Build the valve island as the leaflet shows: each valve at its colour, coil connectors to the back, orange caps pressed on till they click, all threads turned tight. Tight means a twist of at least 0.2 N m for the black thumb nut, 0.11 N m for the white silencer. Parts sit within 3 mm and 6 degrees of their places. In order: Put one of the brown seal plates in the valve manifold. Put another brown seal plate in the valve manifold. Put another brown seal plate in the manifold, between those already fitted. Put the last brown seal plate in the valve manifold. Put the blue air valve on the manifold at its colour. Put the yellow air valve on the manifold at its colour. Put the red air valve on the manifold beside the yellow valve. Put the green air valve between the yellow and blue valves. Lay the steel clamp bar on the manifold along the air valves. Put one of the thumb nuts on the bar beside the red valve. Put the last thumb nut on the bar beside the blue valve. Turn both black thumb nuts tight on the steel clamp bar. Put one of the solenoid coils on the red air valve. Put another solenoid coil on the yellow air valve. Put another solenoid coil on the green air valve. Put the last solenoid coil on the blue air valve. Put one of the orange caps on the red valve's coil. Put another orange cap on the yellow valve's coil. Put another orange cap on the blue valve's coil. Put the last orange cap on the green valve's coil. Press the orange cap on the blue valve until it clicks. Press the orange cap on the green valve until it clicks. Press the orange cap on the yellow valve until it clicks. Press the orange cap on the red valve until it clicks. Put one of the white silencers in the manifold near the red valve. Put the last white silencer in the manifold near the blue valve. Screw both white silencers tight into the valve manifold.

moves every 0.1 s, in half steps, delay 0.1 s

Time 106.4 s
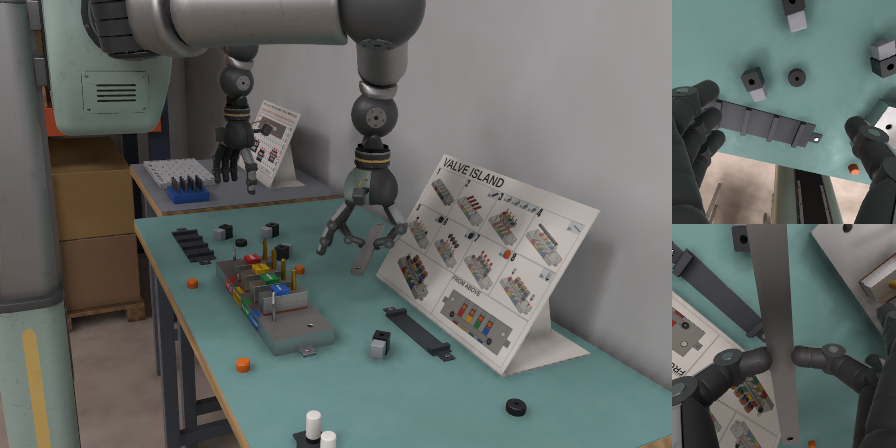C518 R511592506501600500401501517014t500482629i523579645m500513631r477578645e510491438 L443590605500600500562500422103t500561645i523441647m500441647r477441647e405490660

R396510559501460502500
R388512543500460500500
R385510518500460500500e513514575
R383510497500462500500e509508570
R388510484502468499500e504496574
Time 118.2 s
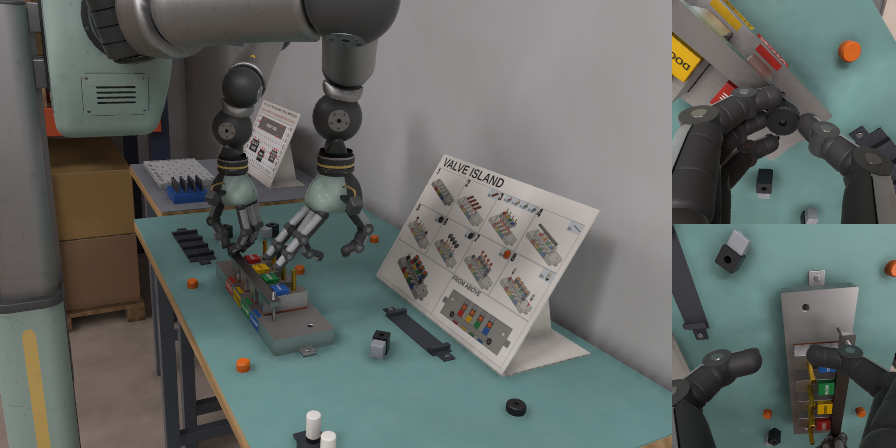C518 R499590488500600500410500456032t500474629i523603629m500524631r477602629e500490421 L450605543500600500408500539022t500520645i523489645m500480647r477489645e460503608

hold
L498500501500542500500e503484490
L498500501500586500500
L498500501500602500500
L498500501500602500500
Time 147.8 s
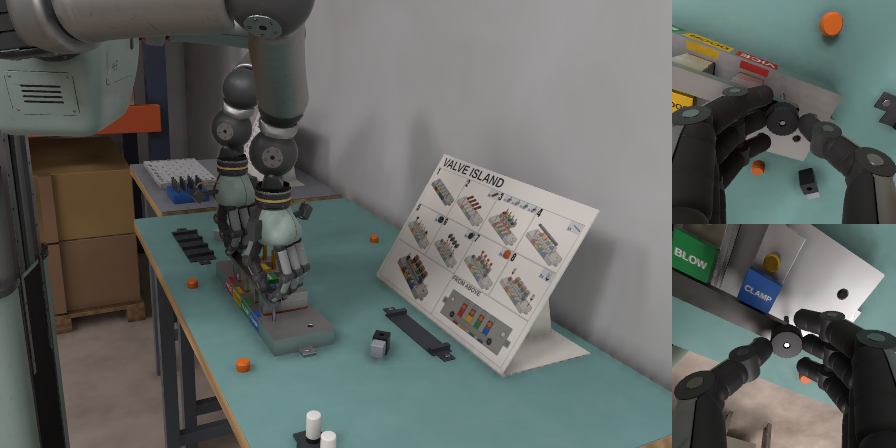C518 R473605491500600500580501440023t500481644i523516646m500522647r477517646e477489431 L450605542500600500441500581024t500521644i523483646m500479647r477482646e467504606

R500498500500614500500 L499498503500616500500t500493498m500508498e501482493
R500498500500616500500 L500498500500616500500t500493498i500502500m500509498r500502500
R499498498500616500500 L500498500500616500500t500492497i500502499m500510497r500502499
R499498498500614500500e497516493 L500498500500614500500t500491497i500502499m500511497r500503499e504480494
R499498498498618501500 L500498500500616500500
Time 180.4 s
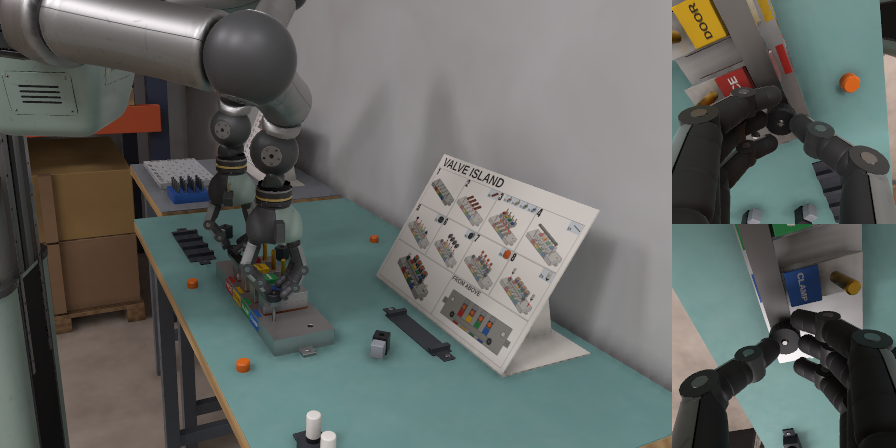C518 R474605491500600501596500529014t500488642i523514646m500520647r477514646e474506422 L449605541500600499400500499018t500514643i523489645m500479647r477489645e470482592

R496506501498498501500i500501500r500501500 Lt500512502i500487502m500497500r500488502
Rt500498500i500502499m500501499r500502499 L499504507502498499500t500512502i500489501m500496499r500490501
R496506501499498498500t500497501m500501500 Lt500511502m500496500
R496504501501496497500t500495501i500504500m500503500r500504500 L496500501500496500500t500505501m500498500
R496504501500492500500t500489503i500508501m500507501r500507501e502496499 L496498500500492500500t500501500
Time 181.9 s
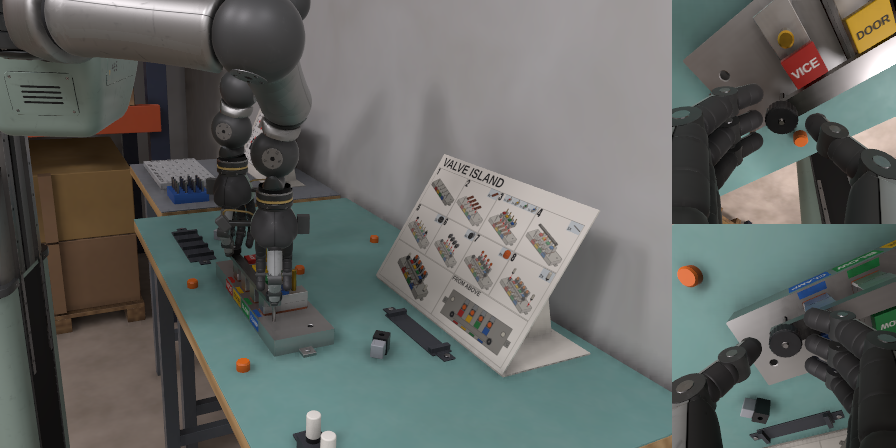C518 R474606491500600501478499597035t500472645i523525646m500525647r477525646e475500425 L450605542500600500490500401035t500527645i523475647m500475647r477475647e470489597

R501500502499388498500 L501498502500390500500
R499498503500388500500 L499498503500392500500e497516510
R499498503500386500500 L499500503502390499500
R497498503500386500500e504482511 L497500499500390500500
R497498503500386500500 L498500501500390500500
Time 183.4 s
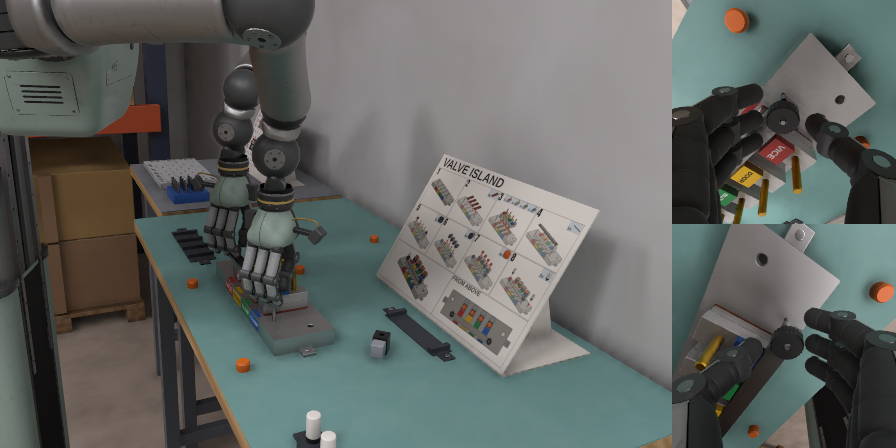C518 R474606491500600500454500411035t500473645i523525646m500525647r477525646e478492430 L450606542500600500545500589035t500527645i523475647m500475647r477475647e468502605

hold
R496500500t500503500i500497500m500497500r500497500 L498500501t500496500i500504500m500504500r500503500
R495500498t500506500i500494500m500493500r500494500 Lt500493500i500507500m500507500r500507500
Rt500509500i500491500m500490500r500491500 L496500501t500490500i500510500m500510500r500510500
R496498501500506500500t500511500i500489500m500489500r500489500 L496500501500506500500t500488500i500511500r500511500
R498498501500546500500t500501499i500501500m500499499r500501500 L498500501500546500500t500495498i500502499m500503498r500501499
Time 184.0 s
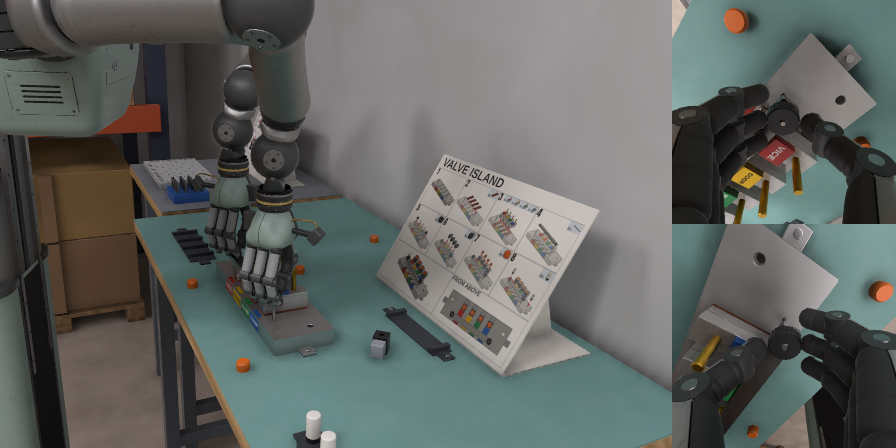C518 R474607491500600500454500411025t500478645i523520646m500521647r477520646e477492430 L450606542500600500545500589025t500522645i523481647m500479647r477481647e468502605

R498500501500588500500t500509496i500499499m500494497r500499499 L500500500500588500500t500486493i500503497m500509496r500503497
R499500498500608500500t500518491i500495497m500488495r500495497 L499500498500608500500t500478488i500507496m500515494r500506496e504482490
R501498497500608500500t500523489i500490496m500485494r500490496 L499498496500610500500r500507497
R499498496500612500500 L497496493500612500500t500478490i500508498m500520494r500508498
R496498495500604500500t500521491i500494498m500479493r500494498e497514493 L494498496500602500500t500480491m500522493e504482490
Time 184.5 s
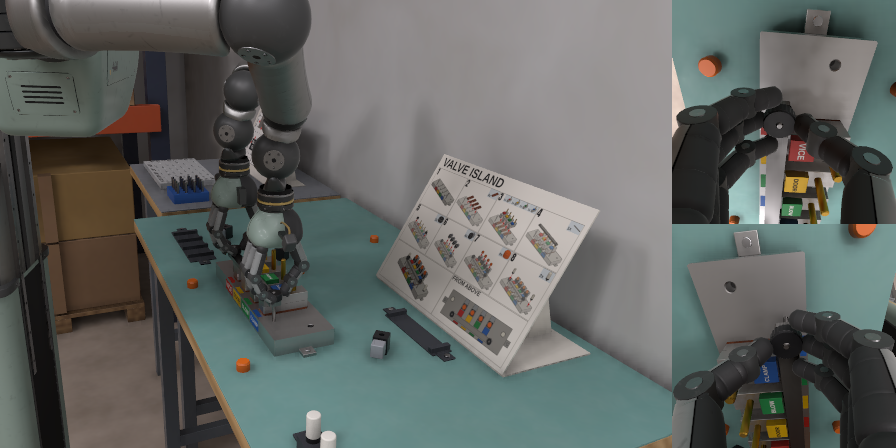C518 R474607492500600500406500467022t500483643i523511644m500522647r477512644e477497427 L451606543500600500594500534021t500516643i523491643m500477647r477490643e468499604

R493498492498564501500i500496499m500478492r500496499 L492498497500566500500m500523492
R492498497500522500500t500519492 Lm500525491
Rt500518492m500476492
hold
Rt500514494m500482494 Lt500485494m500519494
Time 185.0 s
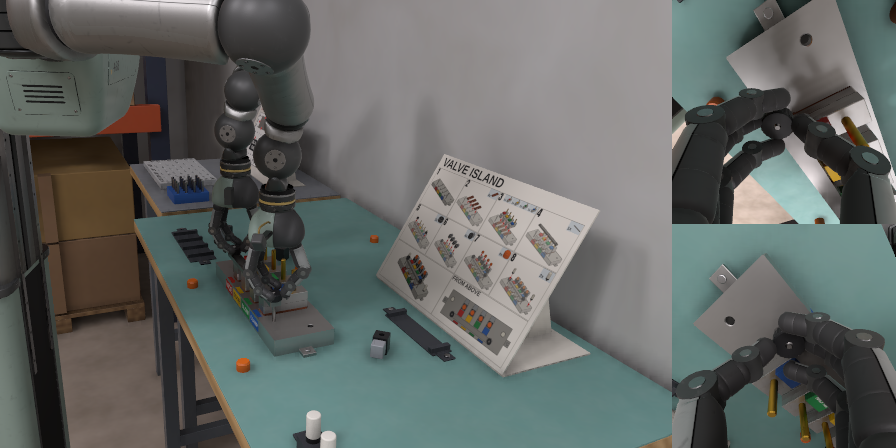C518 R475606491500600500401500516021t500484643i523505642m500523648r477505642e476498426 L451606543501600500599499486021t500515643i523495642m500477648r477495642e469497602

Rt500505498m500494498 Lt500495498m500507498
Rt500499500i500501500m500501500r500501500 Lt500500499m500499500
Lt500500499i500499500r500499500
Ri500502500m500501500r500502500 Lt500500499i500498500m500499500r500498500
Rt500500499i500502500r500502500 L495496498m500499500r500497500
R495496498500498500500t500499500i500504501m500503500r500504501 L496494500t500501500i500496501m500497500r500496501
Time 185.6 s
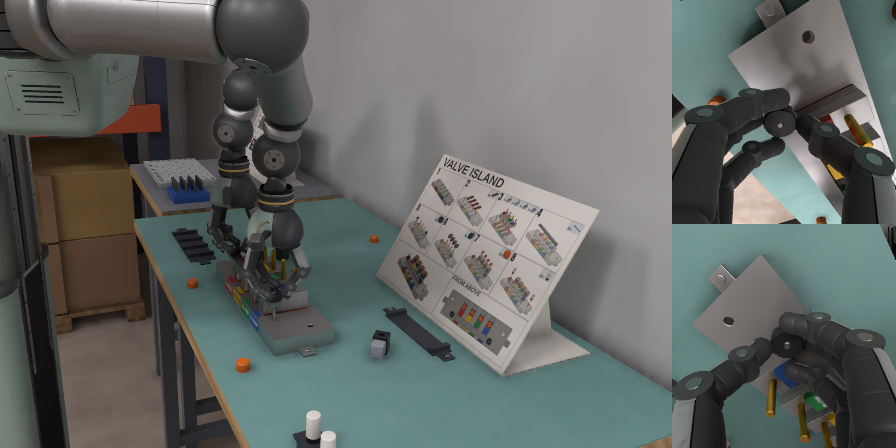C518 R475606491500600501401500516026t500481644i523506642m500525648r477506642e476498426 L451606542501600500599499485026t500519644i523495642m500475648r477495642e469497602

R495480498t500494500i500511502m500506499r500511502 L496478500t500506500i500489502m500494499r500489502
R496464495t500490500i500515503m500505499r500515503 L500458504500496500500t500512501i500482503m500492499r500482503
R503454469t500491501i500514503m500502499r500514503 L512444523500478500500t500515501i500479503m500491499r500480503
R509452442t500496501i500510502m500499499r500510502 L524446549500456500500t500514501i500481502m500490499r500481502
R515454425m500497500r500506502 L538482573500434500500t500513500i500484501m500490499r500484501
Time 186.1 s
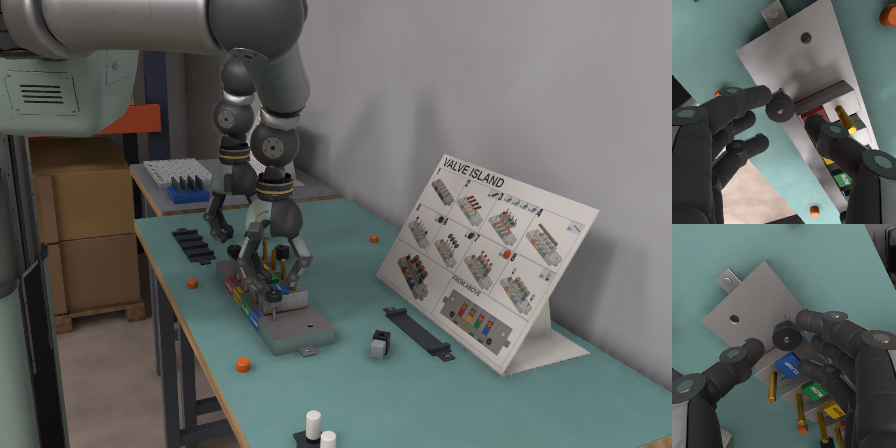C518 R475600488500600500401500516039t500473644i523520645m500530647r477520645e474494422 L451598544500600500600500492044t500529644i523478645m500467647r477478645e467491605

R516462421i500503501 L548526588500418500500t500509500i500488501m500492500r500488501e454518596
R511472437i500502501 L551548596500412500500m500497500e451530588
R508480456 L552552598500412500500e450534578
R503490480e488490486 L549550595500416500500m500502500e451530567
R500496494 L544544588499420498500e457526554
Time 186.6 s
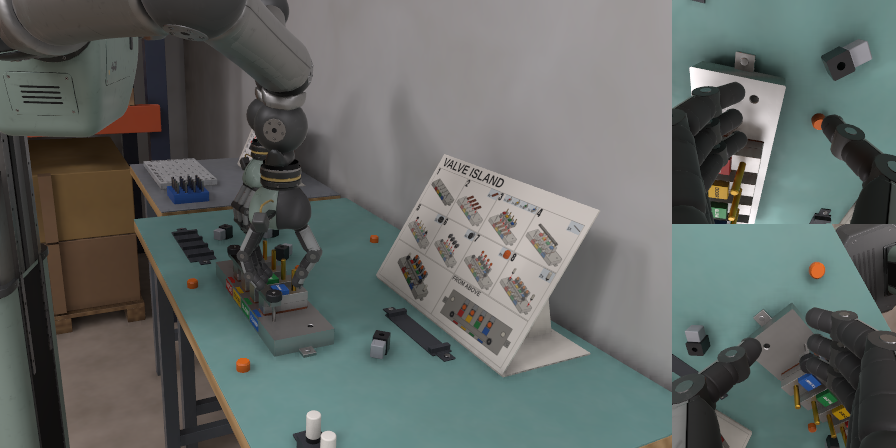C518 R479591470500600501401500516037t500472645i523526647m500527647r477526647e462489404 L465604567500600500579500562065t500541645i523461647m500458646r477461647e455494630

L533532566501438497500
L523522547502458499500
L512510523500478500500
hold
hold
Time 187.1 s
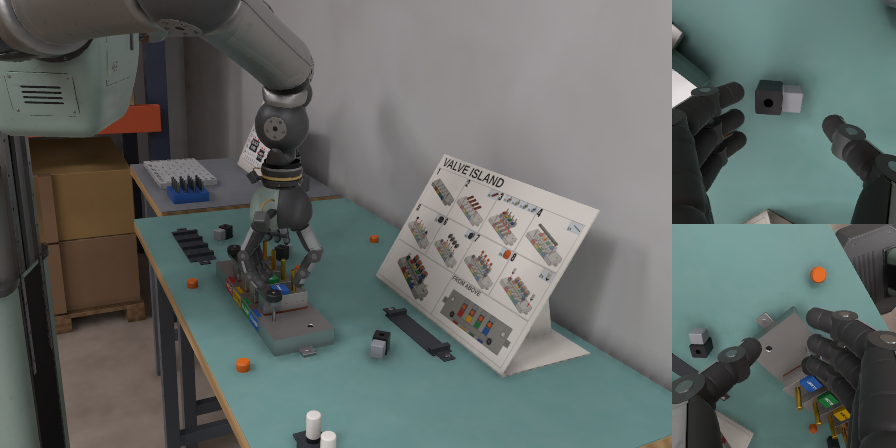C518 R479591469500600500401500516037t500472645i523526647m500527647r477526647e462488404 L473612584500600500538500592064t500541645i523460647m500460646r477460647e447499639

hold
hold
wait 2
L499498498
hold
hold
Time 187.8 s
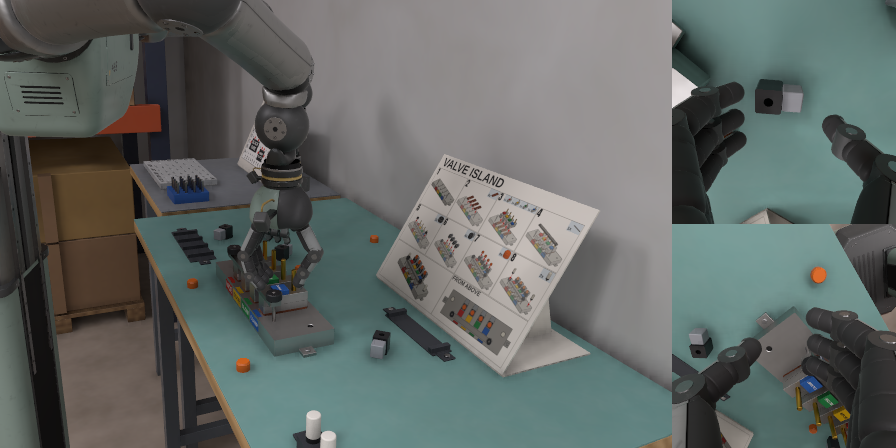C518 R479591469500600500401500516037t500472645i523526647m500527647r477526647e462488404 L473612583500600500538500592064t500541645i523460647m500460646r477460647e447499639

hold
L495520498
L492538497502498499500
L492544497
L497536499
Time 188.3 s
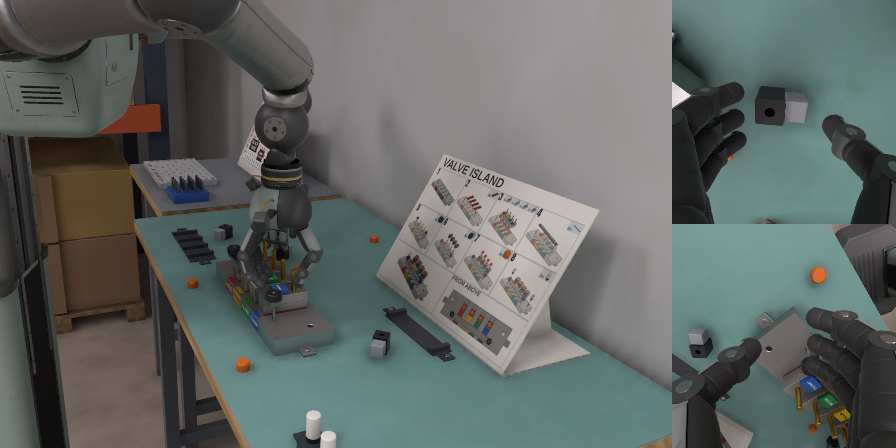C518 R479591469500600500401500516037t500472645i523526647m500527647r477526647e462488404 L473617583500600501538499593064t500541645i523460647m500460646r477460647e448502638

L496520501
hold
hold
hold
Lt500498500i500502500m500502500r500502500
Lt500495500i500505500m500505500r500505500
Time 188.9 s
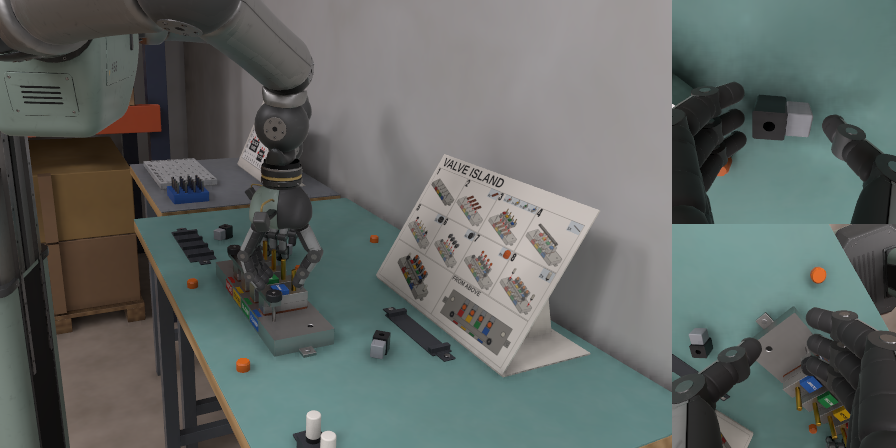C518 R479591469500600500401500516037t500472645i523526647m500527647r477526647e462488404 L472621583500600501538499593064t500541645i523460647m500460646r477460647e449505637

Lt500491500i500509500m500508500r500509500
Lt500489500i500511500m500511500r500511500
Lt500499500i500501500m500501500r500501500
Lt500492499i500504499m500504499r500504499
Lt500483496i500509498m500509498r500509498
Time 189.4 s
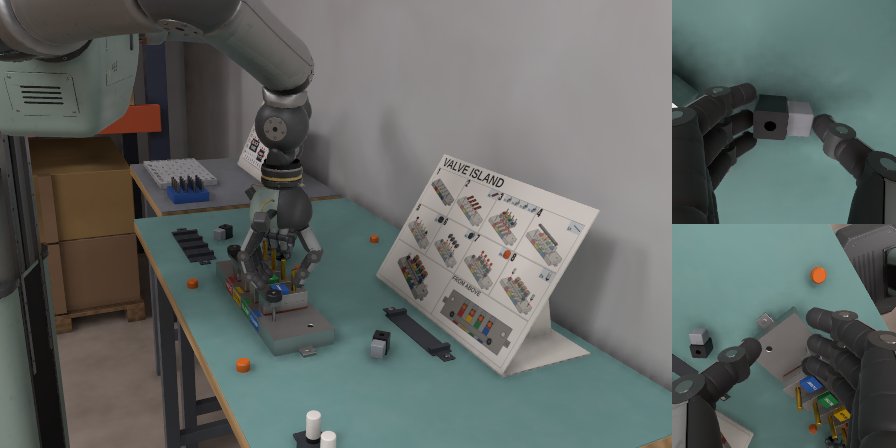C518 R479591469500600500401500516037t500472645i523526647m500527647r477526647e462488404 L472621583500600501538499593048t500533645i523469647m500468647r477469647e449505637

Lt500474492i500515497m500515497r500515497
L497496499t500476492i500513497m500516497
L499480496t500480493i500509498m500521496r500509498
L498462490500504500500t500487497i500503500m500520497r500503500
L495446465500518500500t500494499i500498501m500518497r500499501
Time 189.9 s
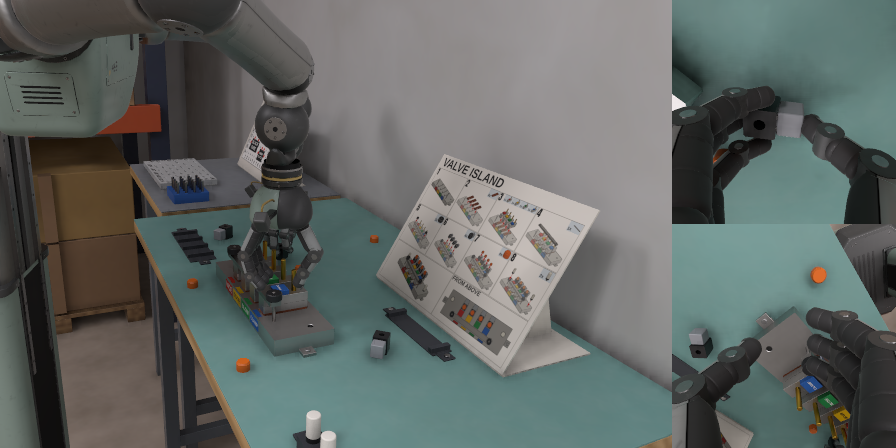C518 R479591469500600500401500516037t500472645i523526647m500527647r477526647e462488404 L473618582500600500538500593041t500522643i523484644m500463648r477484644e448504637

L492436436500532500500t500498500i500495502m500516498r500495502e535462464
L490432416500540500500t500499500i500495502m500514498r500495502e545460445
L490432405500546500500t500499500i500495501m500512498r500495501e550460431
L488432401500548500500t500499500i500496501r500496501e549460422
L491436407500546500500t500499500m500509499e542460423
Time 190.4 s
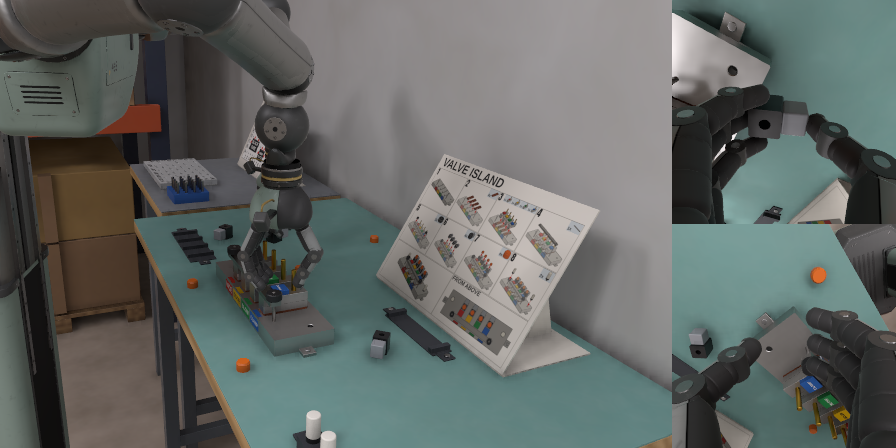C518 R479591469500600500401500516037t500472645i523526647m500527647r477526647e462488404 L471601562501600500567499574043t500527645i523479646m500466648r477479646e457494627

L490440411501544502500t500499500i500498501r500497501e537462421
L490448420500538500500i500498500r500498500e529466426
L492478443500528500500t500498500m500506499
L495506465498518501500t500498499r500499500
L497512486
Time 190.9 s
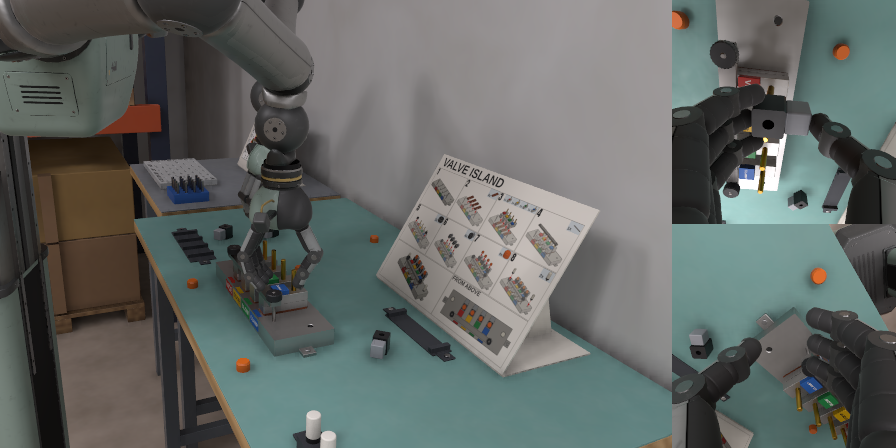C518 R479591469500600500401500516037t500472645i523526647m500527647r477526647e462488404 L468590541500600501588499547044t500530646i523476646m500468648r477476646e466485607

L497504499t500497499m500506498
Lt500494499i500501500m500508498r500501500
Lt500492498i500502499m500509498r500502499
Lt500491497i500503499r500503499
Lt500492498i500502500
